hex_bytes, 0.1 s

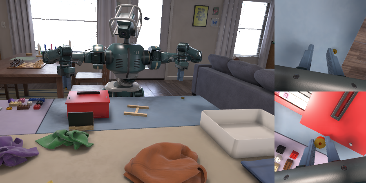R -398 358 1180, 0 100 2, 80 1 -60, 23. L 305 327 1377, 0 100 -1, -20 1 98, 30. Base. Camera 507, 1 30 95, 100 -4 0

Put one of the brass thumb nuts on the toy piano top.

7468EE7E980580A6FEFFF800800800800800800BAD800800800
